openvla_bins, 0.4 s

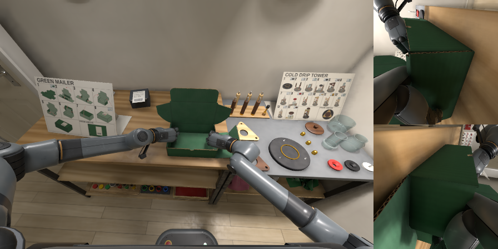R 142 62 741, 6 -28 96, -100 -7 4, 0, tips 15 33 108, 24 47 107, 6 45 63, -14 43 56. L -86 52 751, 2 -12 99, -100 -3 1, 3, tips 14 -37 121, 24 -57 122, 6 -58 122, -14 -59 121. Base. Head 0 49. Camera 1436, 0 -66 -75

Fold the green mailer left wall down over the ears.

128 128 128 128 128 128 0 128 128 128 128 128 128 128 128 128 128 128 128 128 130 131 128 128 128 0 129 124 125 128 130 128 128 129 128 128 133 127 128 128 128 128 128
